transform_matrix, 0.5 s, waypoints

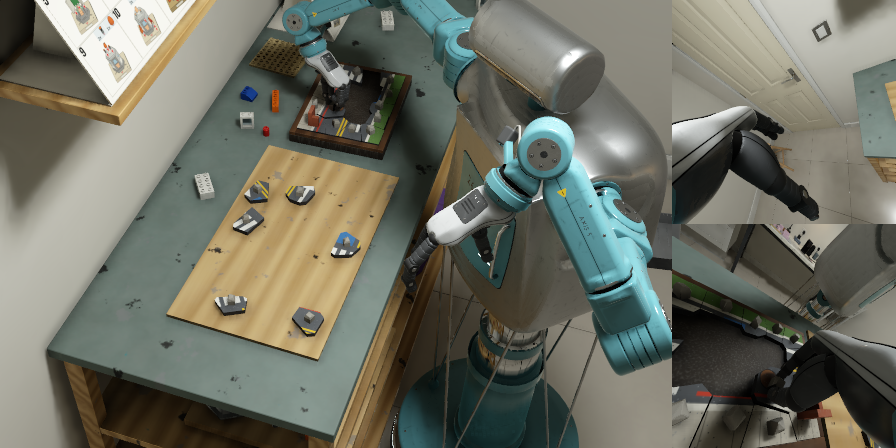R 181 -619 54, 1 -2 -100, -39 92 -2, 5, tips 15 31 124, 16 59 125, 7 44 72. L 388 310 532, 0 0 -100, -100 0 0, 96, tips 15 12 123, 21 -106 124, 4 -106 125. Base. Camera 865 1055 1509, -27 -64 -72, -93 37 2
right matrix: -0.922 -0.386 0.013 0.181 -0.386 0.922 -0.019 -0.619 -0.005 -0.022 -1.000 0.054; gripper: 0.005; thumb: 0.015 0.031 0.124; index: 0.016 0.059 0.125; middle: 0.007 0.044 0.072
left matrix: -0.001 -1.000 -0.004 0.388 -1.000 0.001 0.000 0.310 0.000 0.004 -1.000 0.532; gripper: 0.096; thumb: 0.015 0.012 0.123; index: 0.021 -0.106 0.124; middle: 0.004 -0.106 0.125
base: 0.000 0.000 0.000

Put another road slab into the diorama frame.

right matrix: -0.922 -0.386 0.013 0.181 -0.387 0.922 -0.019 -0.619 -0.005 -0.023 -1.000 0.050; gripper: 0.009; thumb: 0.015 0.028 0.124; index: 0.016 0.062 0.126; middle: 0.007 0.043 0.072
left matrix: -0.001 -1.000 -0.004 0.387 -1.000 0.001 0.000 0.310 0.000 0.004 -1.000 0.532
